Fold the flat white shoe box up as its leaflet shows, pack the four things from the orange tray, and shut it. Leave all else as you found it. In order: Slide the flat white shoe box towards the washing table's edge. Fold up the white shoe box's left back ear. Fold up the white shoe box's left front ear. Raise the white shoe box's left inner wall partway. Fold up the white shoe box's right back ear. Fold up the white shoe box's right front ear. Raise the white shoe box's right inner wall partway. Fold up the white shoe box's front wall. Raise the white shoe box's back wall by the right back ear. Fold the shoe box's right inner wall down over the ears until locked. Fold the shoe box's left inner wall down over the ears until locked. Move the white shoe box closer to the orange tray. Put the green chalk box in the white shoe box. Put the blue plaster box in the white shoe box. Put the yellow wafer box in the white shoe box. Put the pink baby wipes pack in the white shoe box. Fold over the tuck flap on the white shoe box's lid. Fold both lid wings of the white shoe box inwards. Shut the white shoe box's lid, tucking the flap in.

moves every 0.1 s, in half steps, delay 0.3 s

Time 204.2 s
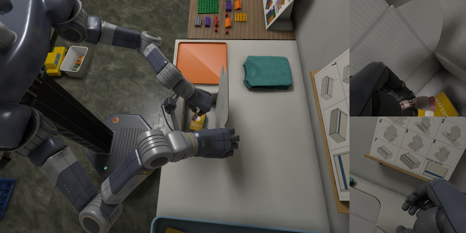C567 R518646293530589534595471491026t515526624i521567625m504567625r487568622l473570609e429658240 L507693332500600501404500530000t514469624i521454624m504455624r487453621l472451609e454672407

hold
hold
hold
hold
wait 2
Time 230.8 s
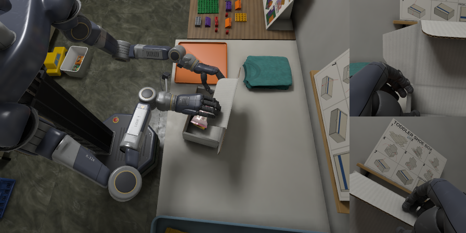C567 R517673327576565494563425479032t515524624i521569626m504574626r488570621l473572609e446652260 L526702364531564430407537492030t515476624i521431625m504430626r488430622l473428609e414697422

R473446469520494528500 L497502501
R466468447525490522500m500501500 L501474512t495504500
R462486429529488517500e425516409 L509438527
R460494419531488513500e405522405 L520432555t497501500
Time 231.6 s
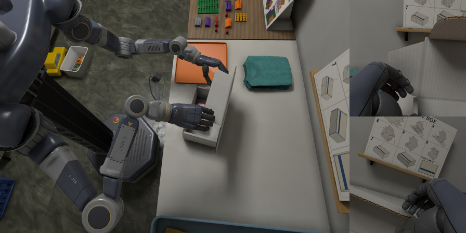C567 R505661309549583526586459469030t515524624i521569626m504569625r488570621l473572609e425651234 L530690374531564430407537493034t511479624i521431625m504430626r488430622l473428609e418693428

R495518417533492505500e393526473 L542468537491522513500
R516530414536496500500e413532490 L543466522489526517500
R534540414536502496500e438534503 L546462514489526517500
R540542420534504495500 L544464511488524514500
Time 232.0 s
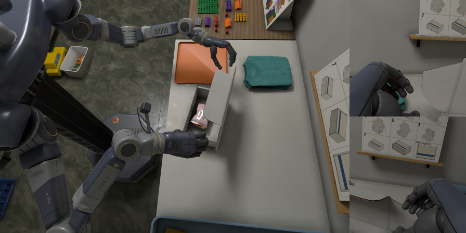C567 R500663294541578547590472467030t515524624i521569626m504569625r488570621l473572609e400656224 L539684387524564427406533498030t515476624i521431625m504430626r488430622l473428609e430682436

R538538429530502495500 L538470510488522514500
R531532442524502496500 L529476508492518512500
R517516466513502497500 L516482504496510507500
hold
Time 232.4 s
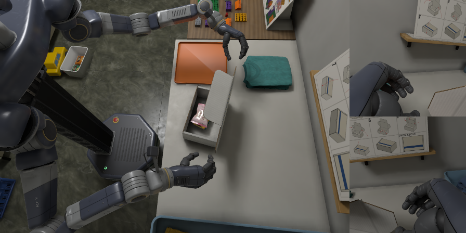C567 R507670277543563565590480461030t515524624i521569626m504569625r488570621l473572609e390661225 L548676389501558419404522514030t515476624i521431625m504430626r488430622l473428609e448665433

hold
hold
hold
hold
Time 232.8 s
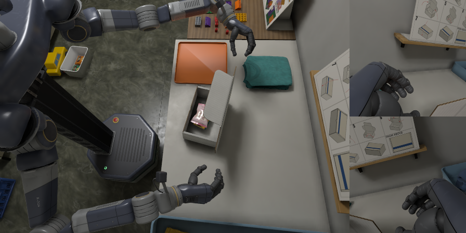C567 R511674271544556570589481458030t515524624i521569626m504569625r488570621l473572609e390663226 L551673390493556418404518521030t515476624i521431625m504430626r488430622l473428609e453658431

hold
L497500501
hold
hold
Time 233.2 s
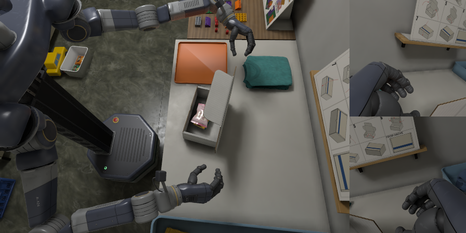C567 R511673271544557570589481458030t515524624i521569626m504569625r488570621l473572609e390663226 L551674390493556418404518520030t515476624i521431625m504430626r488430622l473428609e453658431

R502500505502500501500 L496500496500502500500
R513508531504494506500 L487508469502506505500
R526514560504488513500e559486503 L480516441505510512500
R529514566503488513500e564484506 L480516434505510512500
R524512559501490507500e554490509 L482510442503508508500
R516506553500492504500e545492509 L482506451502508505500
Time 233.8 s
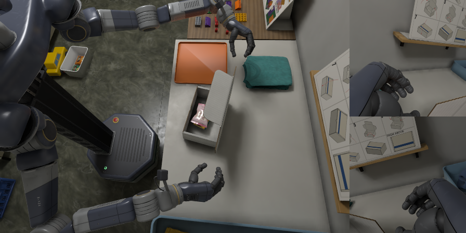C567 R513675276540557572591485461030t515524624i521569626m504569625r488570621l473572609e396661226 L549675385489557418404515523030t515476624i521431625m504430626r488430622l473428609e454659429

R512502547500494504500e540490509 L482502455503508504500
R506502528501496503500 L488500474
hold
hold
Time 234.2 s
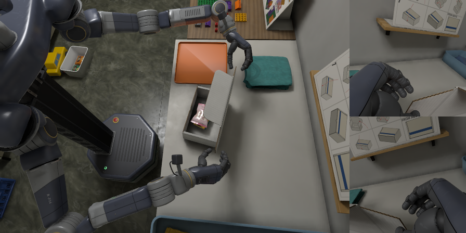C567 R518677288531558575594491468030t515524624i521569626m504569625r488570621l473572609e406659228 L546678373480558421405509530030t515476624i521431625m504430626r488430622l473428609e454661426

Rt500503500i500495500m500496500r500496500l500496500 Lt500496500i500504500m500505500r500505500l500504500
Rt500504500i500494500m500495500l500495500 Lt500495500i500505500l500505500
Ri500494500r500496500l500495500 Lt500495500i500505500m500506500r500505500l500505500
Rt500503500i500494500m500495500r500496500l500495500 Lt500495500i500505500m500506500r500505500l500505500
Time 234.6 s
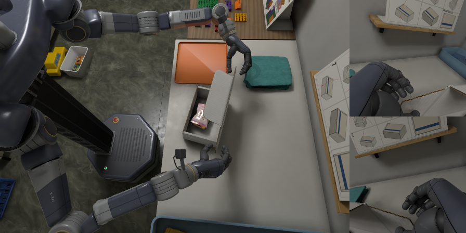C567 R519678291530558576595492469030t515524624i521569626m504569625r488570621l473572609e407659228 L545678371479558422405508531030t515476624i521431625m504430626r488430622l473428609e454661426

Rt500503500i500494500m500495500r500496500l500495500 Lt500496500i500505500m500506500r500505500l500505500
Rt500503500i500494500m500495500r500496500l500496500 Lt500496500i500505500m500506500r500505500l500505500
Rt500503500i500494499m500495500r500496500l500495500 Lt500495500i500506500m500506500r500506500l500505500
Rt499504500i500494499m500495500r500496500l500496500 Lt500495500i500506500m500506500r500506500l500505500
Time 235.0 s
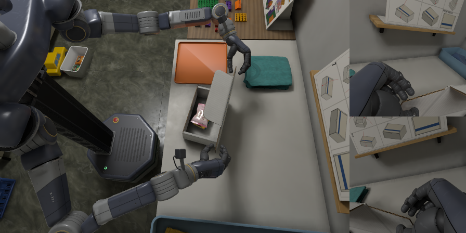C567 R519678290530558576595492469019t515529624i521561626m504563625r488564621l473565609e407659228 L545678371479558422405508531017t515469625i521437626m504438626r488437622l472435609e454661426

Ri500494500m500495500r500496500l500495500 Lt500495500i500506500m500506500r500506500l500505500
Rt500504500m500495500r500496500l500495500 Lt500495500i500506500m500505500r500506500l500505500
Rt500504500i500497500m500495500r500496500l500495500 Ll500505500
Rt500504500m500496500r500495500l500496500 Lt501491497i499505498m500503498r500506500l500507500
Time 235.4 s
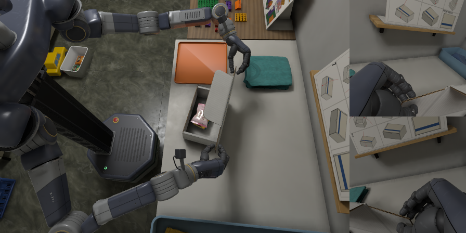C567 R518678290530558576595492469006t515533624i521553625m504556625r488559621l472559609e407659228 L545678371479558422405508531003t515464625i521445626m504446626r488445622l472442609e454661426

Rt500501500m500499500r500495500l500496500 Lt502481492i499508495m501505496r500503498
Rt501509497i499494497m500498498r500492500l500494500 Lt503474488i499511494m501507496r501505498
R499498502t502518493i499489495m500496497 Lr501505498
Rt503524490i499485494m500494497 L497498501t503475489i499513495m500508497r501504498l500501500
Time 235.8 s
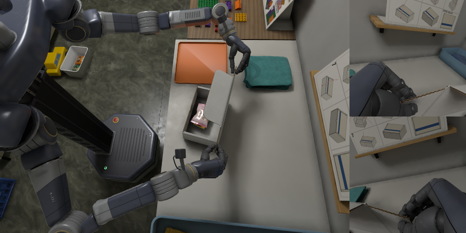C567 R518678290530558576595492469001t515536624i521552626m504552626r488553622l472553609e407659228 L545678371479558422405508531000t515462625i521449625m504448625r487449623l472449609e454661426

R495498502500502500500i499485494r501496498 L495498502499496502500m500508496r501505498
R488500505501514503500i497485493 L487500503501484503500
R480500512501528503500t500524490 L479500503503472504500r501504498
R473498518503534504500m501495497r500499499 L471500504502466505500e448542541
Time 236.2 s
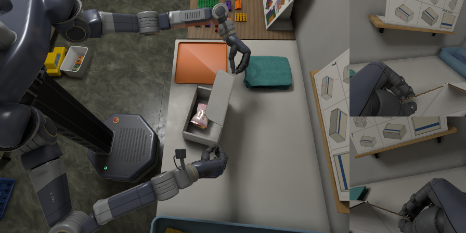C567 R519678290530558576595492468000t516538624i525550625m504551624r488548622l472549609e407659228 L545678371479558421405508531000t515461624i521448625m504449625r487449622l472451609e454662426

R475500519504538504500t501523490m501494497 L470502503499464506500e447536538
R479500519504538506500 L470502498498462508500
R480500521505538507500 L470502494500462509500
R481502524508538506500 L470502489500464509500
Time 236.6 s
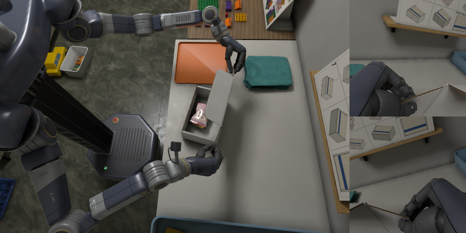C567 R515678292543559569586495450000t515538624i518550625m504551625r488548621l472548609e404669232 L541678372495559420401505510000t515461624i521449625m504449625r488449622l472451609e443671435

R482502527508538506500 L469504487497464510500
R483502529508538506500 L470504485496464512500
R485502530511538505500e544520547 L472504484496464512500
R487504531513536505500e546512546 L473504482495464511500
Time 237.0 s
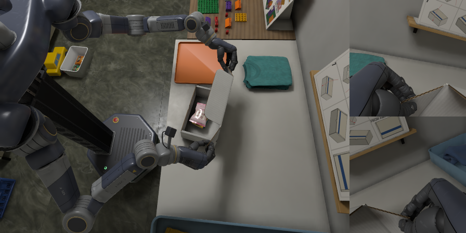C567 R511678295558559556569501427000t515538624i518550625m504551625r487549621l472548609e407680243 L536678372515559420402500482000t515461624i521448625m504449625r488449622l472451609e434676439

R490504533513536505500e550508548 L475504478494466513500
R493504532513536505500e553504551 L476504477494466513500
R495504531514536503500e552500553 L477504475492464512500
R496504530513536500500e551498555 L478504473490464511500
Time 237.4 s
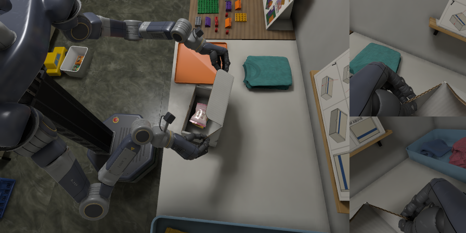C567 R509678300570558542546509412000t515538624i518550625m504551625r487549621l472548609e416683252 L531678369532557425411491456000t516461624i521448625m504449625r488450621l472451609e431682435

R498502530513536500500e548494556 L480504472489466508500
R500502531516536499500e543496562 L482504469487466507500
R502502532514534498500e532504570 L482504469487468509500
R500502522510522498500t501524489i501486494m500495497r500499500e518508554 L488504476490478506500
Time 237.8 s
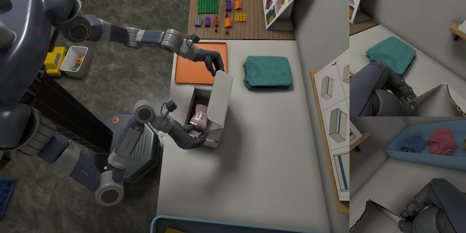C567 R508678306579555527520518404000t515537624i518550625m504550625r488548621l472548609e427683263 L527678366548555432427482434000t515462624i521448625m504448625r488449622l472451609e432686427

R500500513505508498500
R499500506 Lt502474489i499511495
R499498506503498499500t498525489i497488495r501497499
L496500491496504503500
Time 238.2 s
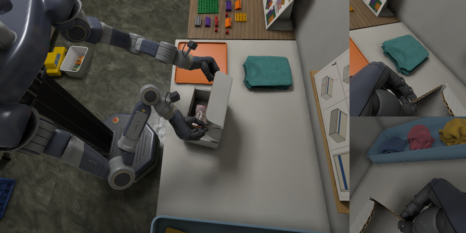C567 R509679310584553514500525403000t516537624i521550625m504552625r487549621l472548609e431684274 L526679362560553440443476422000t515462624i521449625m504447626r488448622l472451609e435687421

R499498506
Rt499524490i499486494
R496502504503496499500t500523491 L493502492t503475490i498510496m501508497
R481514502506492501500t499520492i500488495m501494498e471522499 L476512490496498507500t502478491i498509496
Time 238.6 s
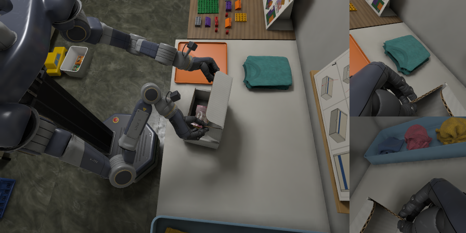C567 R509678310584553513498526403000t515536624i520551626m504552625r487549622l472548609e432683274 L525679362560552440443475422000t515462624i522449625m504447626r487448622l472451609e435687421

R466526501511488505500t499518493m501495498e449540503 L456522489495496511500t502480492i498508497m500507497
R460536504510490507500t500517494i500490496 L450534493495498513500t503481493i499507497m500508496
R463544511507494508500t501517494i500492497r500497498 L456542498496502512500t504482494
R470550512504494509500t503516495 L463550502498506513500t505483494r501505498
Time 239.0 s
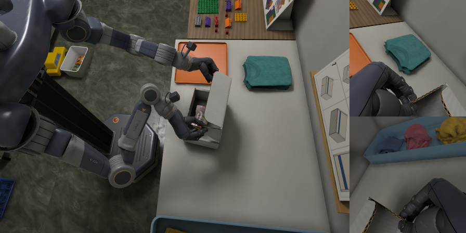C567 R505681309582554517501529404000t513536624i520550625m504552625r488549622l472548609e426688274 L521681362560553441446472420001t513462624i521448625m505446627r487447623l472451609e433688420

R473552509504494511500m500496498 L469554504503506513500i499508497r500503498
R479554507501494512500t504515495i499492497r500501501 L473558504507506513500t505484494m500509496r500501500e467516503
R484552505498494513500i499493497 L479556503508508511500t505484495e473512504
R489534504t505515495i499492497 L488538501504506509500i499508497
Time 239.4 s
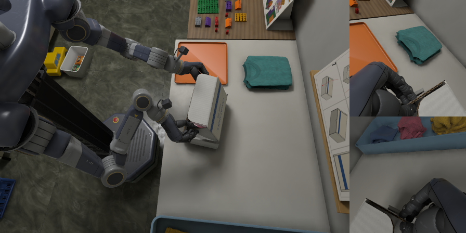C567 R499689311580557521502532405001t511536624i521550625m505552625r488546620l472548609e418693275 L514688363557556440448469420001t513462624i521447626m505445627r488452621l472451609e424694419

hold
hold
hold
Rt502507498i500496498m500498499
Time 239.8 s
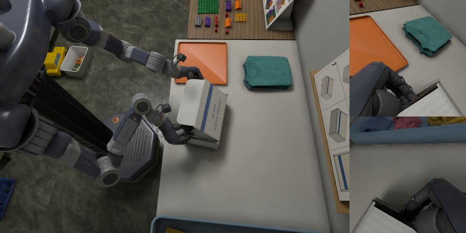C567 R495697311576562522502531405001t512536624i521551626m505552625r488547621l472548609e414696275 L510697364553561441447470421001t514463624i521447626m504446626r488451621l472451609e420696419

Rt499500500i500499500m500500501
Rt500499500i500501500m500502500r500502500l500502500 L499506497501502503500
R500500500t500498500i500503500m500503500r500503500l500503500
Rt500497500i500505500m500504500r500505500l499504500 Lt505484495i499507498r500501500
Rt500497500i500506501m500504500r500505500l500504500
Rt500497500i500509501l500503500
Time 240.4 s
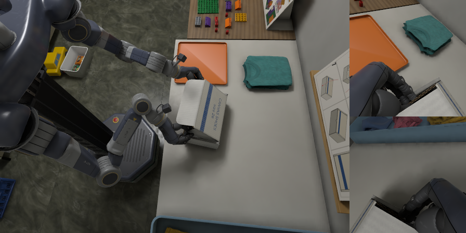C567 R495697312575562523503531405004t512534624i521552626m505553626r488548621l472549609e414696275 L510697364553561442447470420001t514463624i521447626m504447626r488452621l472451609e420696419

Rt500497499i500509500l499503500 L500506500i499508497
Ri500509499r500502501l499503501
Ri500509498
Ri500500499l499503501
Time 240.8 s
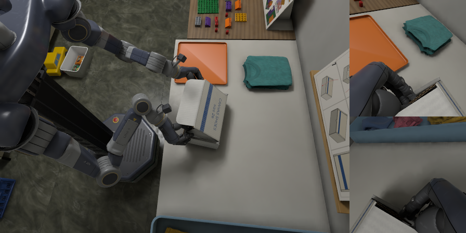C567 R495697311575562523503531405011t512530624i521555627m505558625r488552621l472553609e414696275 L510697364553562442447470421001t515463625i521446626m504447626r488452621l472451609e420696419

Rt503502501i500499500r499509501l500508501
Rt503504500i500497499m499499499r499502501l500503500
Rt503507499i500497499m499498499
R500500500t502504499i500500499m500500499r500502501l499503501
